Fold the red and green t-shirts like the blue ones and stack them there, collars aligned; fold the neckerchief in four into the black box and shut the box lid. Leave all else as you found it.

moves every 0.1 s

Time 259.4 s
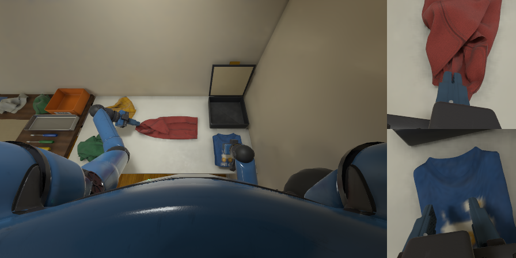C563 R549677314500588547600500500050e556642208 L406689355565575508501510400002e416636285 E500563

L491518499494501496500
L492517500494501497500
L493515500496500497500
L495512500497500498500
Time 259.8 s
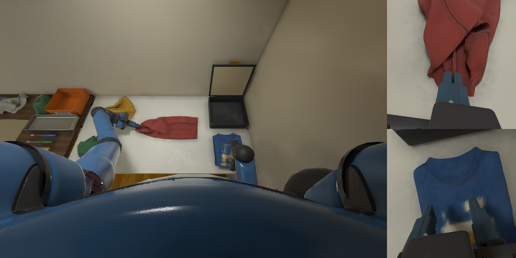C563 R549677314500588547600500500050e556642208 L403696354570572502500502400002e409629293 E500563

L496508499497500499500
L497504499498501499500
L499502500
hold
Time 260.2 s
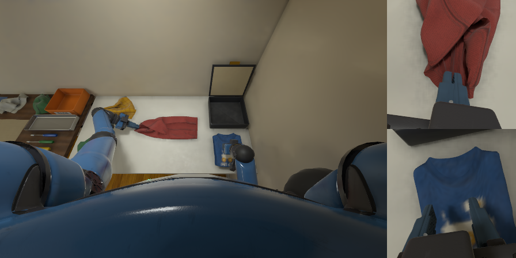C563 R549677314500588547600500500050e556642208 L402698354571571500499500400002e405624297 E500563

hold
hold
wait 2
R498500501500501500504
R495500503500503500507
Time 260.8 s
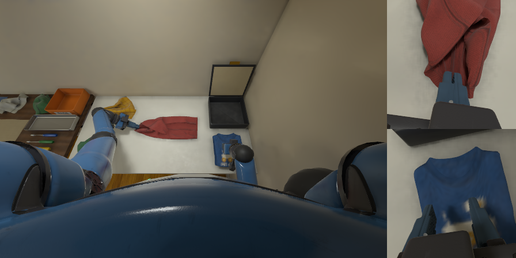C563 R548678314501588547600500499050e556642208 L402698354570571500499500400002e405624297 E500563

R491500506499506500500
R488499509499508501505
R485500511498510501500
R481500513498512501503
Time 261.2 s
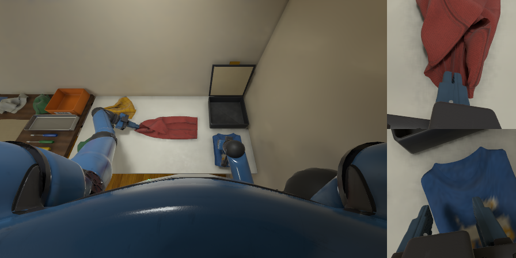C563 R542678318506589544599501485063e560645216 L402698354570571500499500400002e405624297 E500563

R478499514498513501500
R477500515498515501504
R476500517498516501500
R475500518497517501503
